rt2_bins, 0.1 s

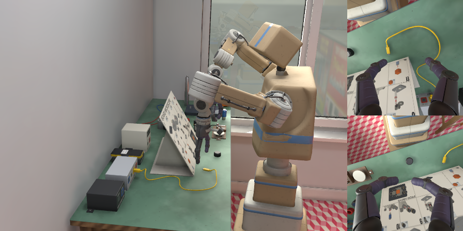R 298 -62 171, -10 3 -99, 18 98 1, 25, tips 0 -21 130, 0 21 130. L 310 206 110, 0 -6 -100, 14 99 -6, 86, tips 0 54 146, 0 -49 146. Base. Camera 27 1638 785, 26 -91 -33, -96 -28 1

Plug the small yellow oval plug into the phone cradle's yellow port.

0 128 121 132 129 122 139 204 128 128 128 128 128 128 127 121 125 129 130 127 115 128 126 128 128 131 124 128 128 128
